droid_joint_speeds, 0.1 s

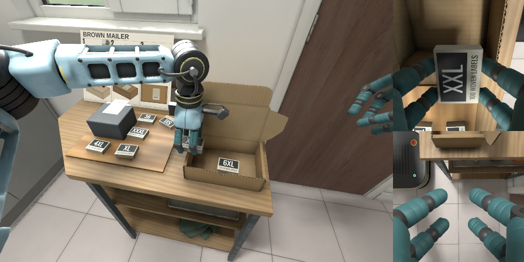R joints 138 58 -120 87 134 -93 28, 470 -267 237, 0 39 -92, 100 0 0, 21, tips 19 -19 131, 19 19 131, -19 19 131, -19 -19 131. L joints 115 32 -104 100 -70 87 -116, 455 100 106, -1 1 -100, -100 0 1, 40, tips 19 28 130, 19 -28 131, -19 -28 131, -19 29 131. Torso joints 513. Base. Head 11 43. Camera 135 16 458, 72 15 -68, 20 -98 0

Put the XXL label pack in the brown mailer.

[0.00, 0.00, 0.00, 0.00, 0.00, 0.00, 0.00, 0.81, 0.000, 0.000, 0.000, 0.000, 0.000, 0.000, 0.000, 0.000, 0.000, 0.000, 0.000, 0.000, -0.09, -0.31, 0.04, -0.23, -0.01, -0.03, 0.08, 0.77, 0.000, 0.000, 0.000, 0.000, 0.000, 0.000, 0.000, 0.000, 0.000, 0.000, 0.000, 0.000, 0.000, 0.000, 0.000, 0.00, 0.00, 0.00]
